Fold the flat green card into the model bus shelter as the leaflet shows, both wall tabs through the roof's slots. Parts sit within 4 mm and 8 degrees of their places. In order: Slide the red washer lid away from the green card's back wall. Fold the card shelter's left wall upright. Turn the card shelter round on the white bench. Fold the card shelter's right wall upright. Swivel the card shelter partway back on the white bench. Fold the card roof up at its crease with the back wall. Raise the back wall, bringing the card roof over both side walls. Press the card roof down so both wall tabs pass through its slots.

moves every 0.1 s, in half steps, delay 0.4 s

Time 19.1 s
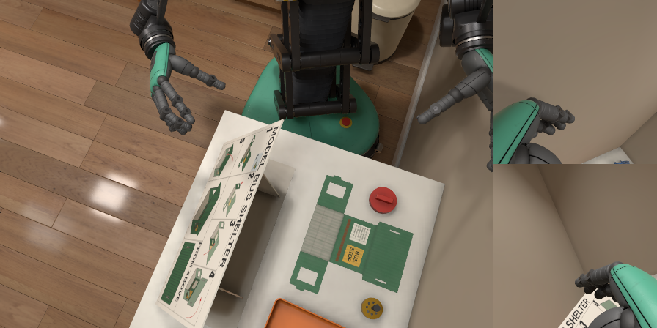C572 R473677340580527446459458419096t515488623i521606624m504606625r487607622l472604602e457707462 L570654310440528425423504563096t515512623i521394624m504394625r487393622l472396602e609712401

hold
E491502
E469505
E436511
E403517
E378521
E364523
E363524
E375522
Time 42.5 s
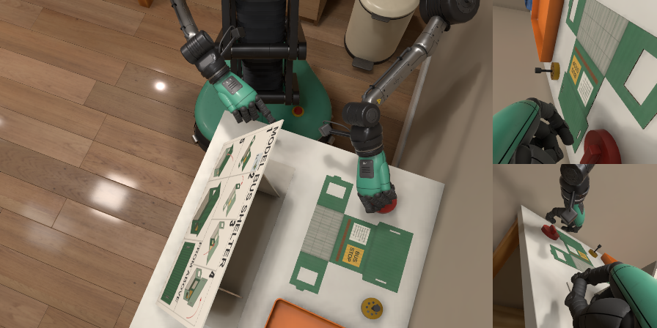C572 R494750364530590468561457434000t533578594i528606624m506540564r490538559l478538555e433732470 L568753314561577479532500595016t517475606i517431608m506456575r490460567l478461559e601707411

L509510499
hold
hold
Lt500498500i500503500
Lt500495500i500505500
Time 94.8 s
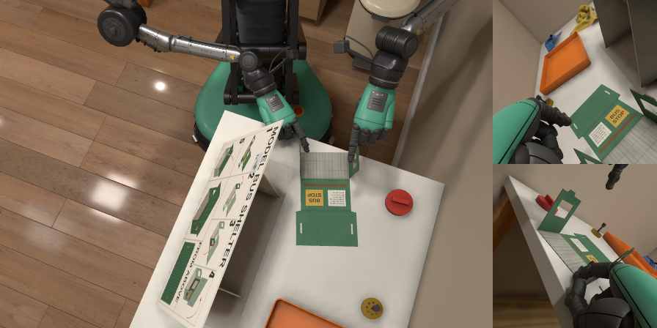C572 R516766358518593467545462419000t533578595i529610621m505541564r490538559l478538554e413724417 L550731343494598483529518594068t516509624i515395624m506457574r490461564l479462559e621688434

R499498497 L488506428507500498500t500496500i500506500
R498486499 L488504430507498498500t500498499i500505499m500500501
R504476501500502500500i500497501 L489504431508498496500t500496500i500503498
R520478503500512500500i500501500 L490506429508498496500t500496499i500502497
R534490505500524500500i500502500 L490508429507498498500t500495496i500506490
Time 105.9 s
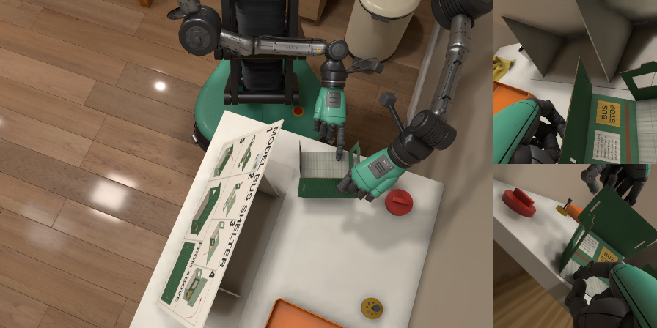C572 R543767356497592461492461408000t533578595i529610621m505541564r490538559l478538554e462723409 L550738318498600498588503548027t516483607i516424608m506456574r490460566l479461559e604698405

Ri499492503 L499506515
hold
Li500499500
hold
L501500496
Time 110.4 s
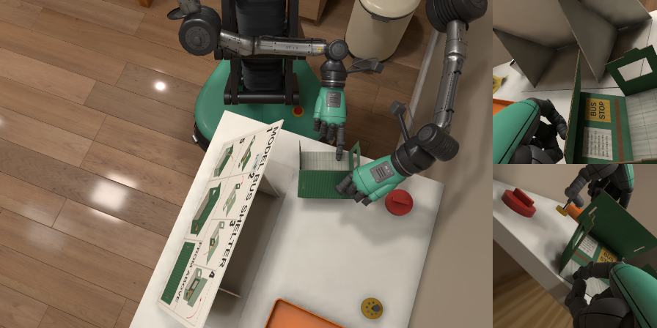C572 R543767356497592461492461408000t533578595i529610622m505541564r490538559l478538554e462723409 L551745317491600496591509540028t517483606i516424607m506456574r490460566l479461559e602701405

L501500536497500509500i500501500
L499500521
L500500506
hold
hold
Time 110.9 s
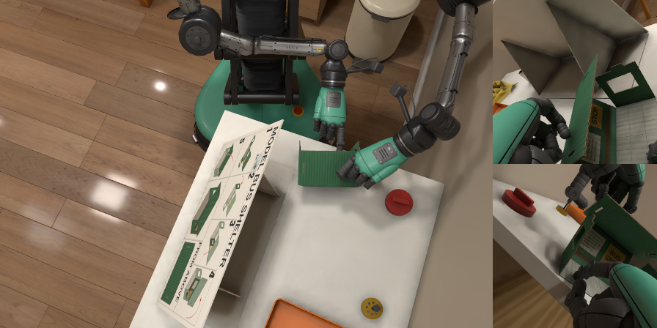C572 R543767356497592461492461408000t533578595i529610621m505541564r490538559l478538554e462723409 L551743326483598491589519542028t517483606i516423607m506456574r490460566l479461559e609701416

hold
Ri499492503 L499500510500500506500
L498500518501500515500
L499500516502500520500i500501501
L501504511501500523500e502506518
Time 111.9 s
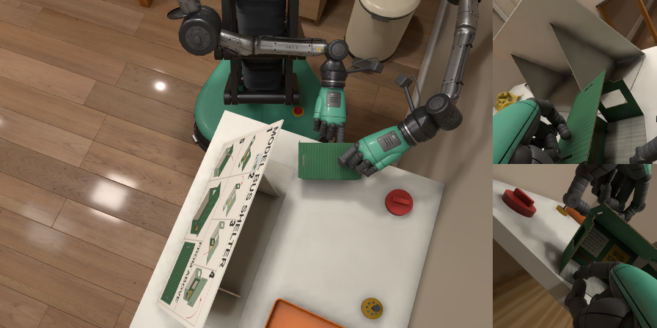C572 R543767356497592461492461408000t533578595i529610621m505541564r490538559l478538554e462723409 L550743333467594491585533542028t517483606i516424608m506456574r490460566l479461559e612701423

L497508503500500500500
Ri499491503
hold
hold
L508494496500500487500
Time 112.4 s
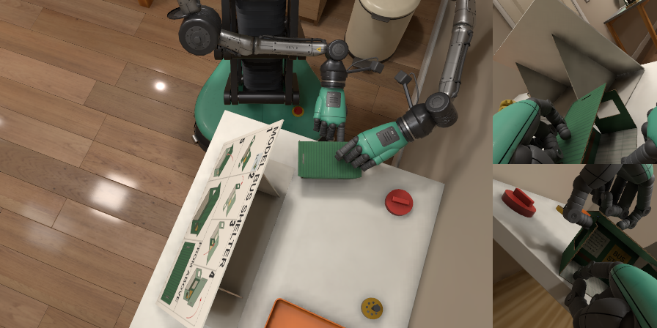C572 R543767356497592461492461408000t533578595i529610621m505541564r490538559l478538554e462723409 L547744336459591491581540542028t517483606i516424607m506456574r490460566l479461559e612703427

L515486492500500475500
L514480484497502472500
L507478473498504476500
L501478452498506487500
L499482434499508496500
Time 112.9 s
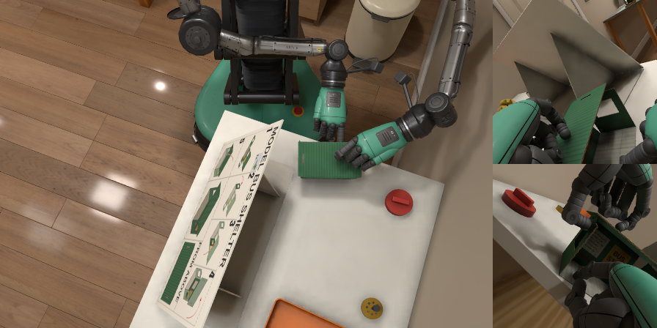C572 R543767356497592461492461408000t533578595i529610621m505541564r490538559l478538554e462723409 L548745336462592491582538542028t517483606i516423607m506456574r490460566l479461559e612702427

L498494423499510502500
L497506421497512508500
L495522429494514511500
L496534444494512513500
Ri500491503 L496538467496508511500
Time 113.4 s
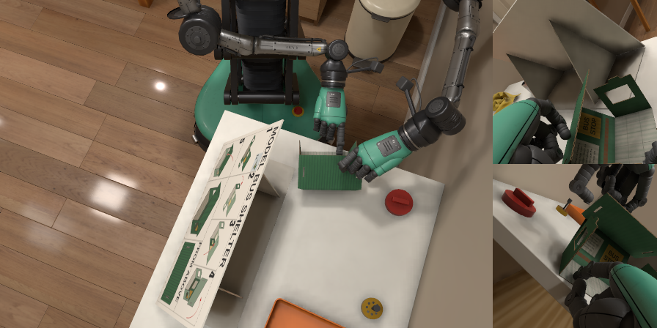C572 R543767356497592461492461408000t533578595i529610621m505541564r490538559l478538554e462723409 L551739326478597490590524537028t517483606i516424607m506456574r490460566l479461559e609700416

L500532487497502509500
L501520503
L502508513
L501498522
L501492528499500502500
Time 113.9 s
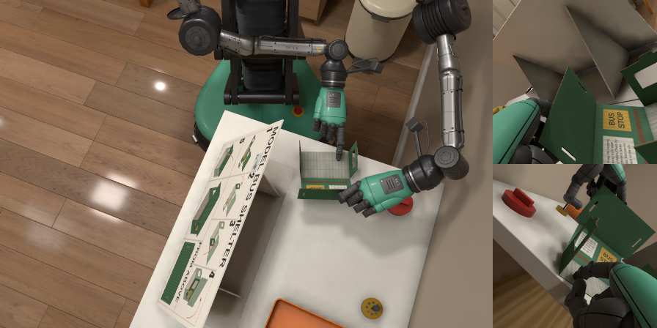C572 R543767356497592461492461408000t533578595i529610621m505541564r490538559l478538554e462723409 L549745310467594491590534526028t517483606i516424607m506456574r490460566l479461559e594704400

L501488536e532498536
L503490541500500500500
Ri499492502 L502492543
L500494542
L501496540
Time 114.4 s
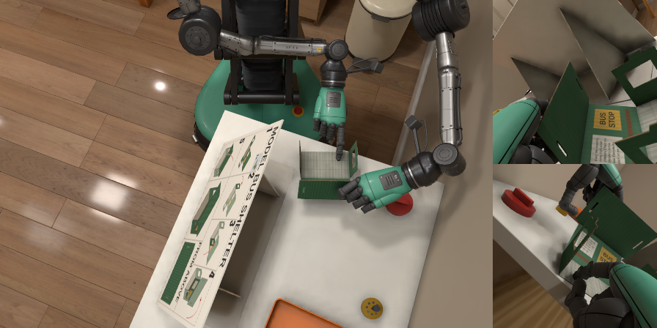C572 R543767356497592461492461408000t533578595i529610621m505541564r490538559l478538554e462723409 L549747314465593489589537526028t517483606i516424607m506456574r490460566l479461559e596707404

L501500536
L501500522
hold
Ri499491503
Li500500501
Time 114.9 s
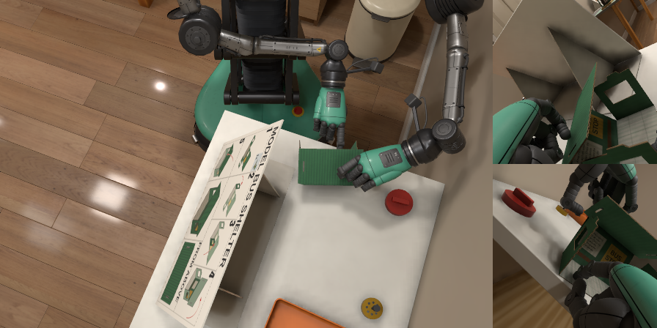C572 R543767356497592461492461408000t533578595i529610621m505541564r490538559l478538554e462723409 L549745325465593489589537526028t517483606i516424607m506456574r490460566l479461559e605705415

hold
L499500496
L500500481
L499498466
L500504456i500500499
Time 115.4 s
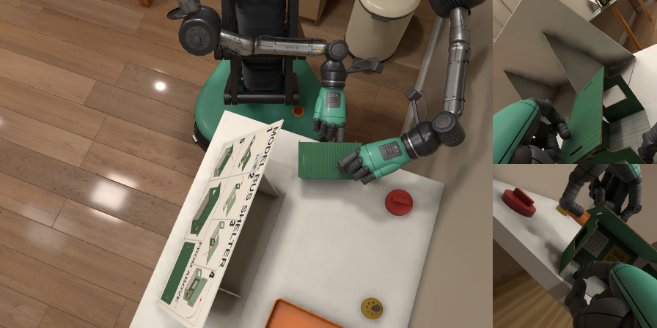C572 R543767356497592461492461408000t533578595i529610621m505541564r490538559l478538554e462723409 L550745328465593489589537526028t517483606i516423608m506456574r490460566l479461559e606705417

L500514451
L498522455
Ri499492504 L499524464i500501500
L500514487
L501500511
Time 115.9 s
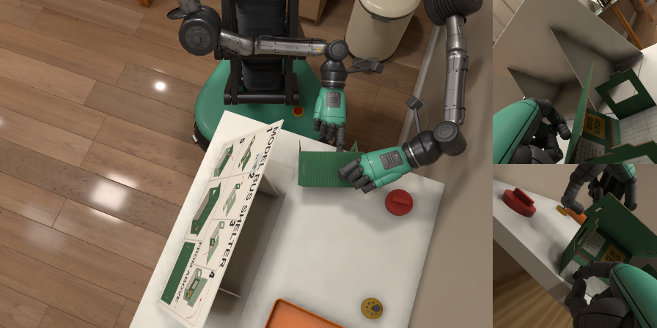C572 R543767356497592461492461408000t533578595i529610621m505541564r490538559l478538554e462723409 L549745322465593489589537526028t517483606i516423608m506456574r490460566l479461559e602706412

Ri499492503 L502490524
Ri499493502 L501488528
L501492517
hold
L500500500
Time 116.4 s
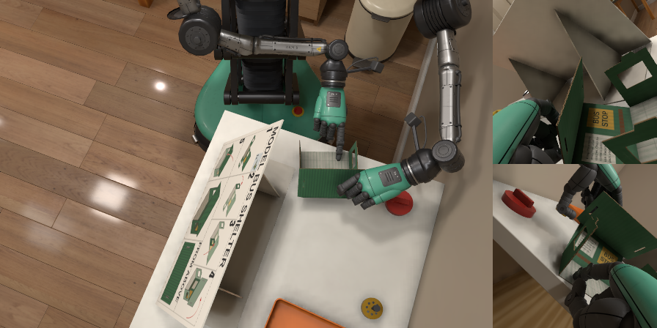C572 R543766356497592461492461408000t533578595i529610622m505541564r490538559l478538554e462723409 L549748316465593489589537526028t517483606i516423607m506456574r490460566l479461559e597707406

Ri500493502
L499500496
L499500477
Ri499492502 L499500460
L500506451
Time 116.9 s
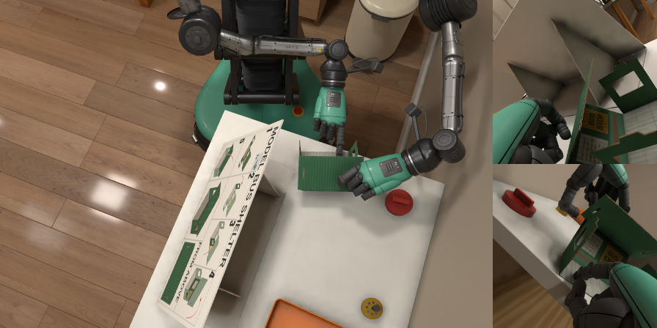C572 R543767356497592461492461408000t533578595i528610622m505541564r490538559l478538554e462723409 L549746320465593489589537526028t517483606i516424607m506456574r490460566l479461559e600707410

L499512453
L498518470
L499520485
hold
Ri499492503 L501504498
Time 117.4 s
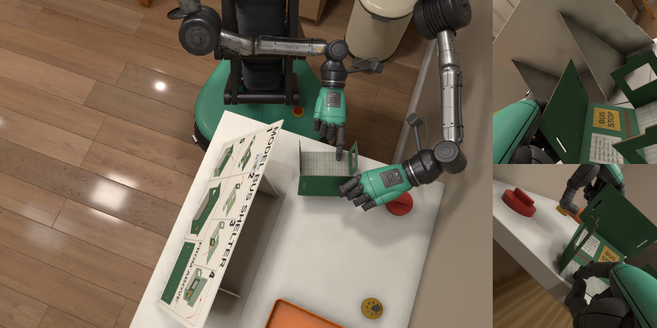C572 R543767356497592461492461408000t533578595i529610621m505541564r490538559l478538554e462723409 L549747313465593489589537526028t517483606i516424607m506456574r490460566l479461559e595706403

hold
hold
L500496487508500494500
L501494477515500486500
L501502473518502485500
Ri500491503 L499512478517502487500
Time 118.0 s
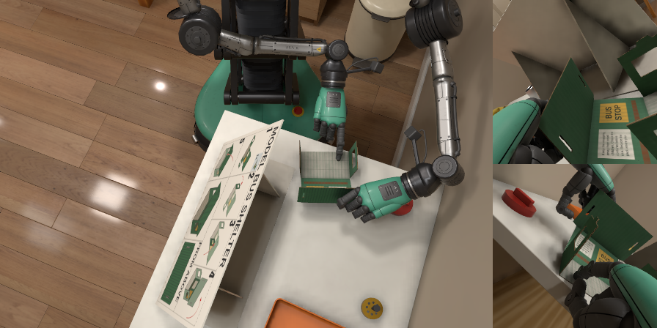C572 R543767356497592461492461408000t533578595i529610621m505541564r490538559l478538554e462723409 L549750308465593489589537526027t517483606i516424607m506456574r490460566l479461559e591706398

L500508487511500491500
L501502496
hold
hold
L501504504
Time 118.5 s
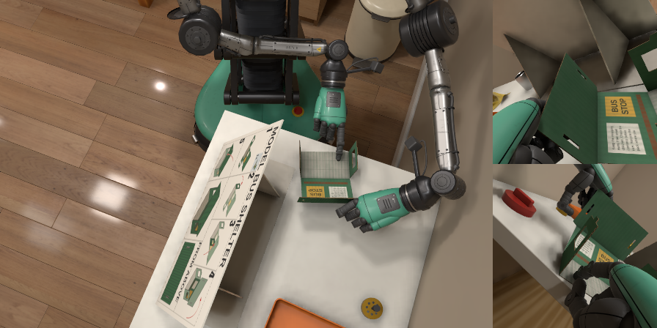C572 R543767356497592461492461408000t533578595i529610621m505541564r490538559l478538554e462723409 L549751304474597501592524529027t517483606i516424607m506456574r490460566l479461559e584700389

L500506513
L502506524
L503500535
Ri499491503 L502482537e546508539
L501466534497500501500
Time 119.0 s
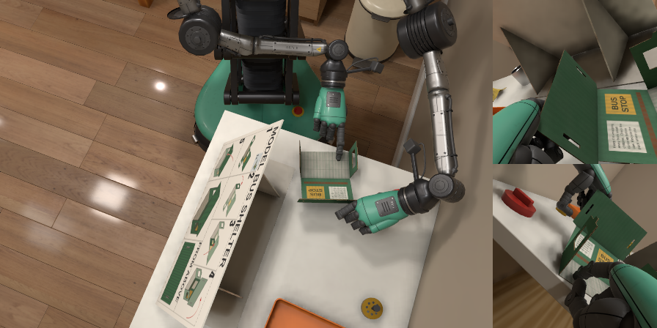C572 R543767356497592461492461408000t533578595i529610621m505540564r490538559l478538554e462723409 L550752304476597503593522530027t517483606i516424607m506456574r490460566l479461559e584699388

L501468540492500506500
L501476547485500512500
L502486551484500516500
L502492549484500516500
L502498532490500509500i500499500
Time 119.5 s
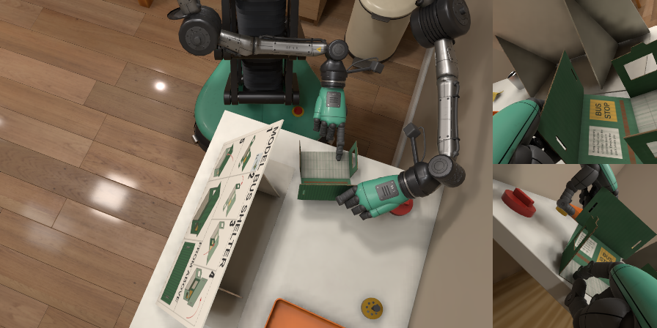C572 R543767356497592461492461408000t533578595i529610621m505541564r490538559l478538554e462723409 L550749312476597502593523530027t517483606i516424607m506456574r490460566l479461559e594702397

hold
hold
Ri499491502
hold
Li500501500
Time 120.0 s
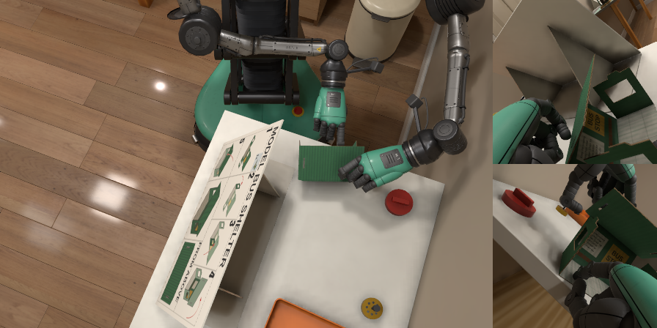C572 R543767356497592461492461408000t533578595i529610621m505541564r490538559l478538554e462723409 L550744324466593489589536526028t517483606i516424607m506456574r490460566l479461559e604705414

hold
L498502499
hold
Ri498492503 Li500501501
hold
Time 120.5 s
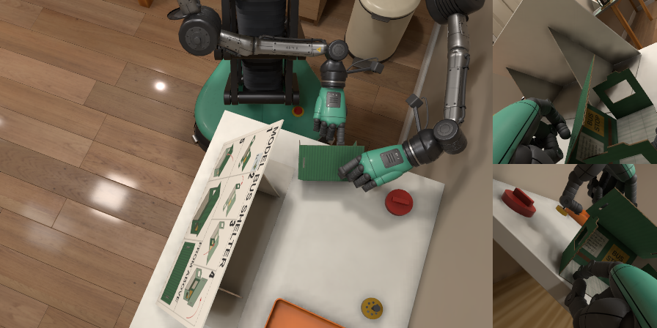C572 R543767356497592461492461408000t533578595i529610621m505541564r490538559l478538554e462723409 L550745324465593489589536526028t517483606i516423607m506456574r490460566l479461559e604705414

hold
Ri499491504
hold
L500500506
Ri499492503 L502500520
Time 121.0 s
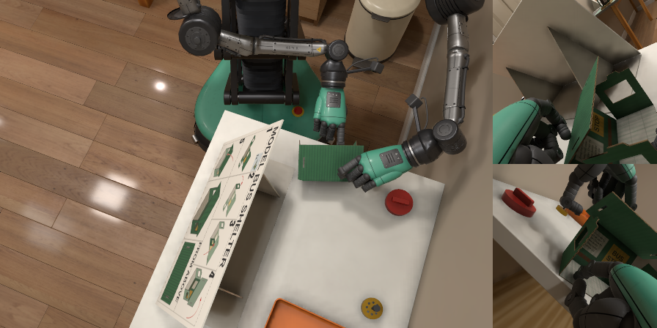C572 R543767356497592461492461408000t533578595i528610621m505541564r490538559l478538554e462723409 L550745324465593489589536526028t517483606i516424608m506456574r490460566l479461559e604705413

L502500530i500499499
Ri500492502 L502500530
L501502523
L499504515
Ri499491502 L500504506
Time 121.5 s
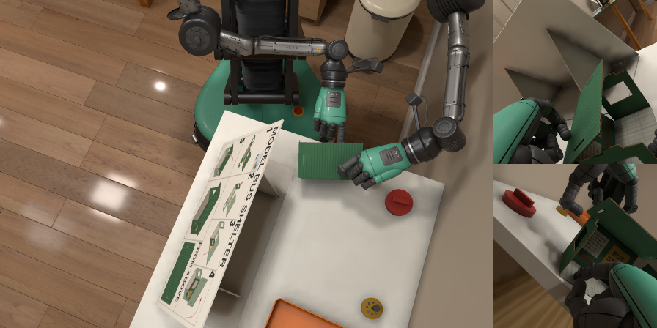C572 R543767356497592461492461408000t533578595i528610622m505541564r490538559l478538554e462723409 L550745326465593490589536526027t517483606i516424608m506456574r490460566l479461559e605705415

L500506500
Li500501501
Ri499491503 L500504500i500501501
L500504500500500500500
hold
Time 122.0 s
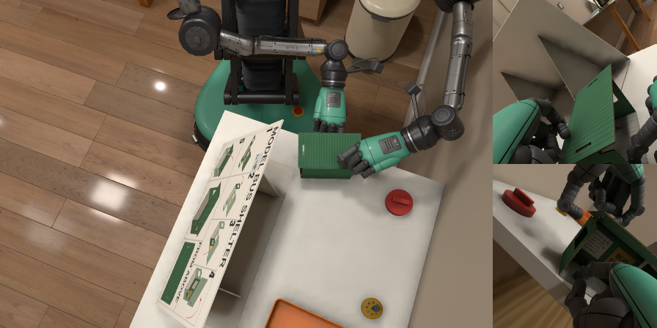C572 R543767356497592461492461408000t533578595i529610621m505541564r490538559l478538554e462723409 L550745332465593489589536526028t517483606i516423607m506456574r490460566l479461559e608704420

hold
L499506504500486500500i500501501
L497506508501470498500
L497506509501464498500e530476542
L497506508500464500500
L496506507500464500500
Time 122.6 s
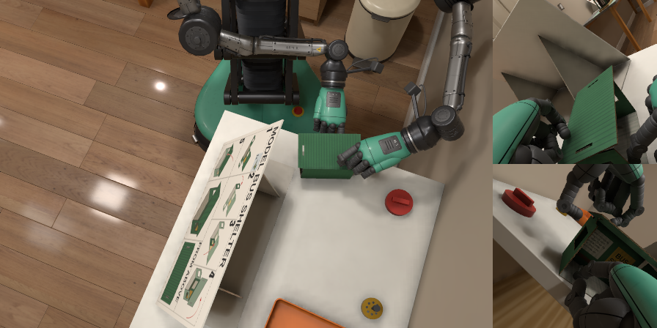C572 R543767356497592461492461408000t533578595i529610621m505541564r490538559l478538554e462723409 L550745331465593489589537527028t517483606i516423607m506456574r490460566l479461559e608705420

L496506507501466498500
L496506507503472499500
L494506504502478501500
L497506501500488500500i500501501
Ri499491504
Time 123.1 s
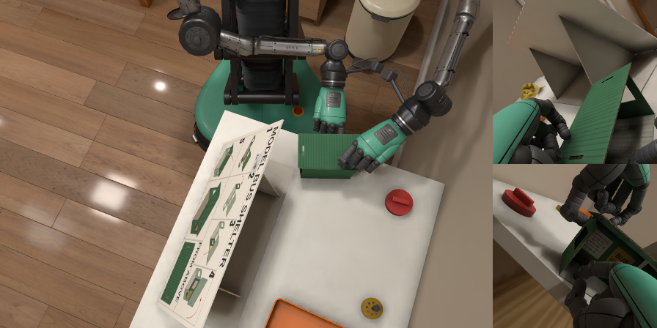C572 R543767356497592461492461408000t533578595i529610621m505541564r490538559l478538554e462723409 L549745333471593478575537555028t517483606i516424607m506456574r490460566l479461559e615699430

hold
hold
L499506502503496499500
R498506499i499490503 L498506506502492501500
R497488495 Li500501501
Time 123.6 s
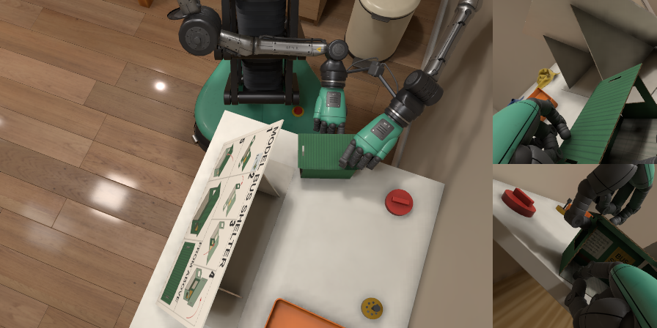C572 R543767356497592461492461408000t533578595i529610622m505541564r490538559l478538554e462723409 L549745334474593474567537564028t516483606i516424607m506456574r490460566l479461559e618694433

R492470497504498501500
R473468525504488501500i500493502e451504488 L500506500501500498500
R449476550502478501500i501504498e413510490
R430482546500470500500i501507498
R416484529498466499500i500508497
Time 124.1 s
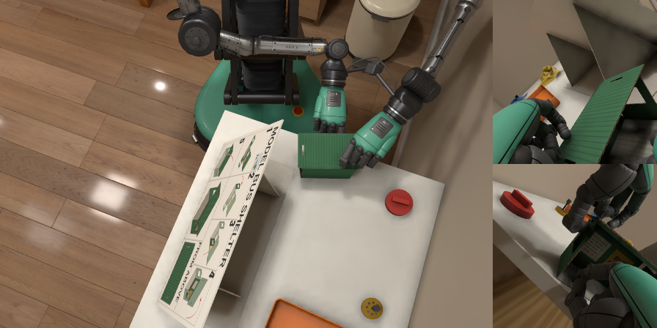C572 R543764356497592462492462408000t533578595i528603624m505541564r490538559l478538554e461723408 L549745334474593473565538566028t516483606i516423608m506456574r490460566l479461559e619693433

R414486511498466499500i500506498
R416488499497466501500e368464489
R418490491496464501500e372450491
R423490485496466499500e377442501
R430492476496466499500e392436508
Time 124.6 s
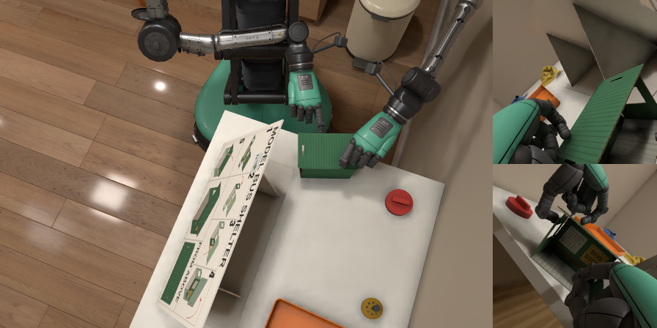C572 R527758365507592462515461409000t533578595i528607622m505541564r490538559l478538554e437724406 L549745334474593473565538566028t516483606i516423608m506456574r490460566l479461559e619693433

R441494468496466499500e411434508
R471498454497470497500e447448495
R501500448497474497500
R514500465499484497500
R513498486 Li500501500
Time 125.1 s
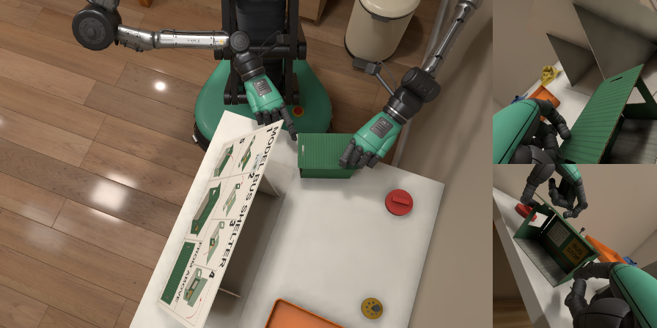C572 R506755361520590462543457420000t533578595i529610622m505541564r490538559l478538554e404711405 L549745334474593473565538566028t516483606i516423608m506456574r490460566l479461559e619693433

R509498499 L499506502t499500500
R504500501500500500500
hold
Lt501500500
Lt501500500
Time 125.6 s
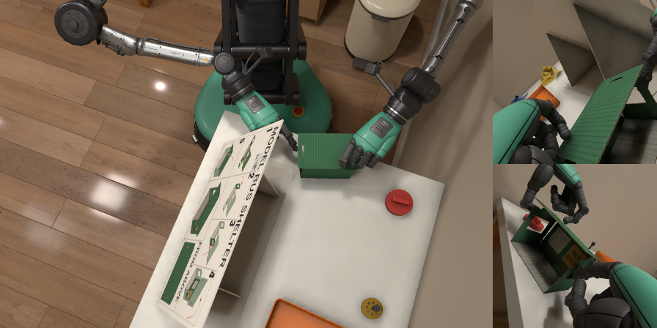C572 R507755353527589464554455429000t533578595i529610622m505541564r490538559l478538554e398703403 L549745334474593473565538566028t516483606i516423607m506456574r490460566l479461559e619693433

R499500504 Li500501501
R497498508
R502498507
R508500503
hold
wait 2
